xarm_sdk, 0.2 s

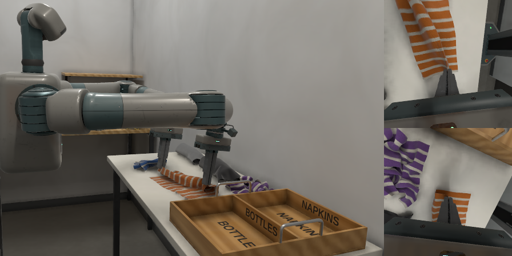R 619 -123 48, -15 -2 -99, -98 -15 15, 2. L 527 119 51, -14 -2 -99, -98 -14 15, 2. Base. Camera 47 -1274 445, 40 90 -16, 92 -40 4
right.set_servo_cartesian([618.9, -122.8, 48.1, 171.4, 0.0, -81.2])
right.set_gripper_position(13)
left.set_servo_cartesian([527.3, 119.1, 50.5, 171.7, 0.1, -81.9])
left.set_gripper_position(13)
base.move(0.0, 0.0, 0.0)

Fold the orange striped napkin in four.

right.set_servo_cartesian([611.5, -123.6, 57.3, 171.8, -0.1, -81.2])
right.set_gripper_position(0)
left.set_servo_cartesian([525.3, 119.5, 53.9, 171.6, 0.1, -81.9])
left.set_gripper_position(0)
base.move(0.0, 0.1, 0.0)
